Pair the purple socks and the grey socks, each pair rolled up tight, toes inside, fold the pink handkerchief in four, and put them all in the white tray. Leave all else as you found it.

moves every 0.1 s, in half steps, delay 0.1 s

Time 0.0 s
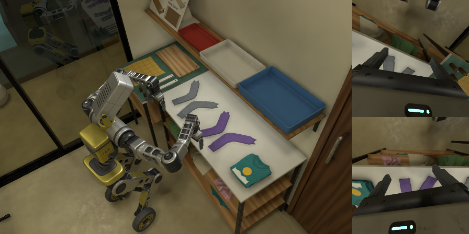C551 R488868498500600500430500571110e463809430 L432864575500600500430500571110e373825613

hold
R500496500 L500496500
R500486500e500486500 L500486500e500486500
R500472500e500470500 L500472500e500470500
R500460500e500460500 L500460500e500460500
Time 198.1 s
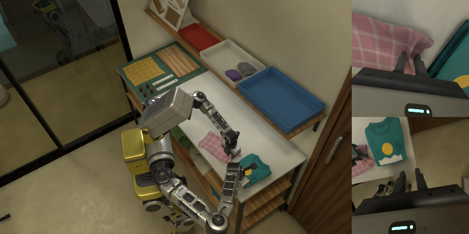C551 R551856422529594517551500414026e509794346 L544898489503600504567501426021e499819540

L500504500502500499497
hold
L498504501500500500497
hold
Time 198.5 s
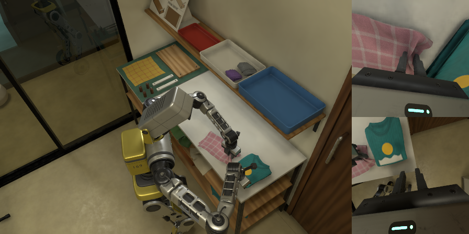C551 R551856422529594517551500414026e509794346 L544898489503600505567501426016e499819540

L499504503500500500497
hold
L500504500500500500497
hold
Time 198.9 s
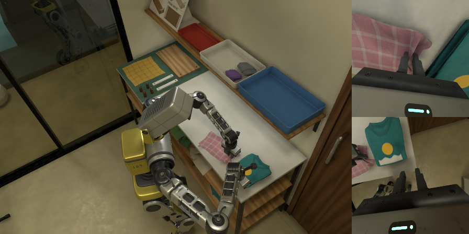C551 R551856422529594517551500414026e509794346 L544898489503600505567501426011e499819540

L498504501500500500497
hold
L501504502500500500497
hold
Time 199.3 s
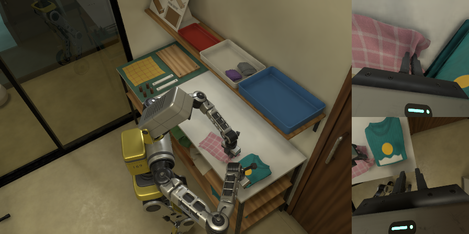C551 R551856422529594517551500414026e509794346 L544898489503600505567501426003e499819540

hold
hold
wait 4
L499498503
L497490503
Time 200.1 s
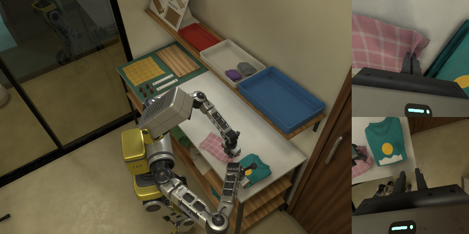C551 R551856422529594517551500414026e509794346 L544898489503600505567501426003e499819540

L496478506497500497500
L492466508
L488460514498500494500
L484460518500500494500
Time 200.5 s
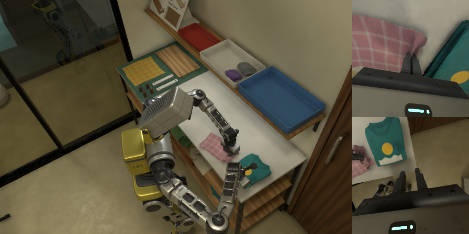C551 R551856422529594517551500414026e509794346 L542892491505600503567499426003e497816545

L482462520500498494500
L484466518500500494500
L488474514500500496500
L492482508501500497500
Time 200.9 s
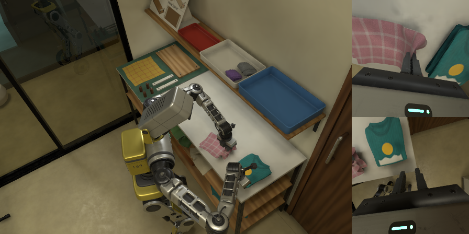C551 R551856422529594517551500414026e509794346 L538884495510599503567495426003e494812552

L495492504
hold
hold
hold
hold
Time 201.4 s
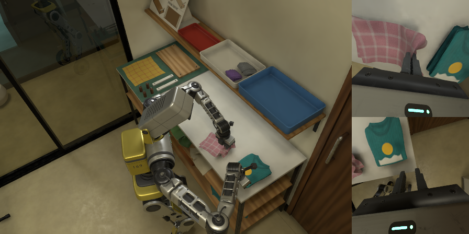C551 R551856422529594517551500414026e509794346 L538883496511599503567495426003e493811553

L494496507497498493500
L485494517494498485500
L473496529489498479500e451494553
L464500539482498473500
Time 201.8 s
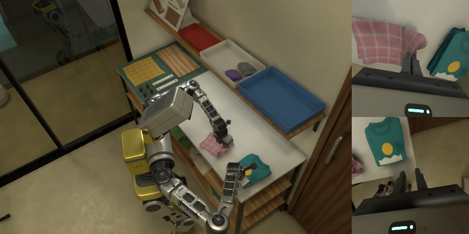C551 R551856422529594517551500414026e509794346 L535882499521598499567485427003e487810560

L458506544475498471500
L458514544473498472500
L461520542471500473500
L466526538471500473500
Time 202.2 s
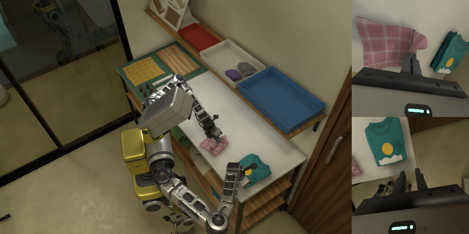C551 R551856422529594517551500414026e509794346 L526884509542589480561457434003e463812575

L472528531475500476500
L478530524476500480500
L485530517482500484500
L489526509489500489500
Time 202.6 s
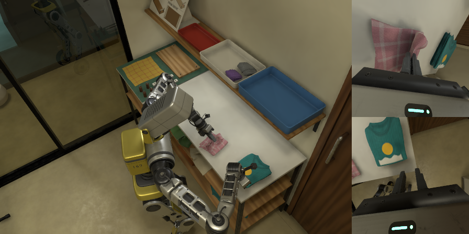C551 R551856422529594517551500414026e509794346 L520891514555576466553437443003e448813579

L493520505493500494500
L497514503494500496500
hold
L500502500
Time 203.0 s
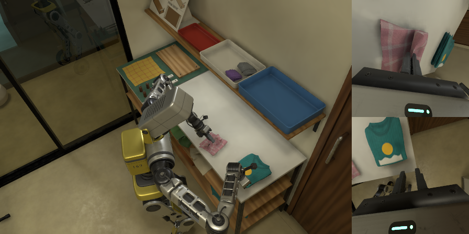C551 R551856422529594517551500414026e509794346 L519894515557573463551433446003e445815579

hold
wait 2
L500500500500500500527
hold
hold
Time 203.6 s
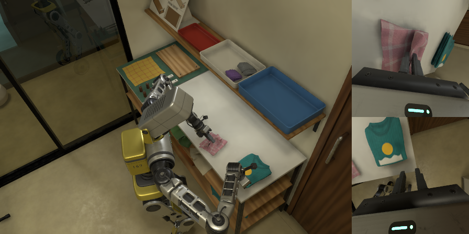C551 R551856422529594517551500414026e509794346 L520894515558573463550432446029e445815579

hold
hold
L496500506
L491496510e484496502
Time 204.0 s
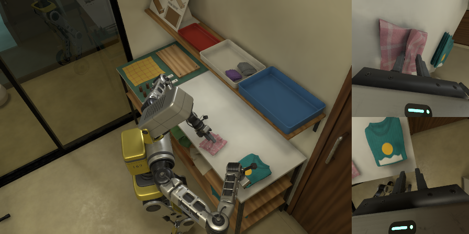C551 R551856422529594517551500414026e509794346 L519894516557573463550433446030e445814579

L486488514502502499500
L482482518
L482478518503500503500
L486474514509498507500
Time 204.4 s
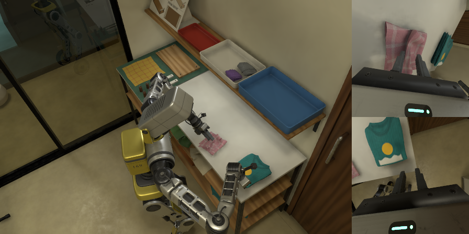C551 R551856422529594517551500414026e509793346 L516890519557574464550434445030e440810581

L501470502521498513500
L512466488533498523500
L520466476545496529500e599514483
L524468468552494532500e639520464
